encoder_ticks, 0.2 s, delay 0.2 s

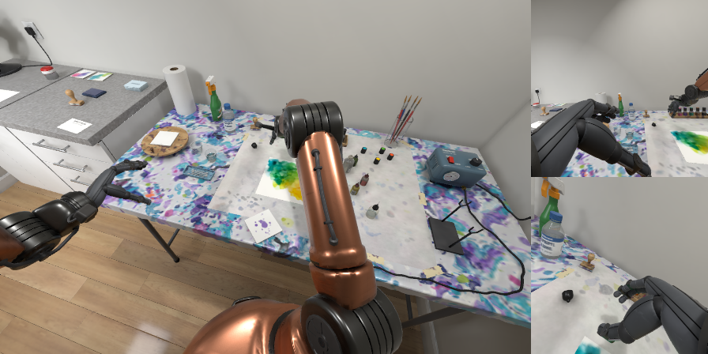R joints 4 50 -30 76 2 2 32, 663 -416 114, 33 16 -93, 66 -75 11, 46, tips 13 10 104, 20 68 106, 5 69 106, -9 33 56. L joints -18 19 -27 124 102 49 -99, 480 56 284, 7 -79 -60, -92 18 -35, 81, tips 13 10 103, 18 -89 104, 3 -89 105, -11 -90 102. Torso joints 50. Camera 49 -38 677, 58 -32 -75, -48 -88 0
2092,2619,1707,2915,2075,2075,2411,46,13,10,104,20,68,106,5,69,106,-9,33,56,1841,2264,1746,3457,3209,2609,927,81,13,10,103,18,-89,104,3,-89,105,-11,-90,102,50

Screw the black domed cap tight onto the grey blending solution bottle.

2008,2712,1594,2916,2240,1981,2560,46,13,10,104,20,68,106,5,69,106,-9,33,56,1841,2264,1746,3457,3209,2609,927,81,13,10,103,18,-89,104,3,-89,105,-11,-90,102,50
